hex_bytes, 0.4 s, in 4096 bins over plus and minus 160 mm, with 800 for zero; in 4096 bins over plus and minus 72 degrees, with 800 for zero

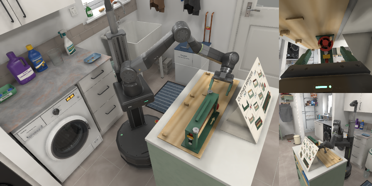R 376 823 869, -46 62 -63, 81 -1 -59, 96. Base. Camera 937, -10 66 75, 99 15 0

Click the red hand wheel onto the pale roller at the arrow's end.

7DC80474A8008867FE203800800800
